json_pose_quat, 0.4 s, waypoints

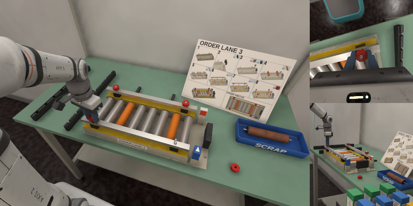R 378 145 105, 0 0 -100, 13 99 0, 29. Base. Camera 68 -235 616, 66 25 -71, 36 -93 1
{"arm": {"position": [0.378, 0.145, 0.105], "rotation": [0.001, 0.065, 0.998, -0.002], "gripper": 0.029}, "base": [0.000, 0.000, 0.000]}

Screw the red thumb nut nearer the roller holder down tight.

{"arm": {"position": [0.379, 0.145, 0.105], "rotation": [0.001, 0.411, 0.912, -0.002], "gripper": 0.000}}
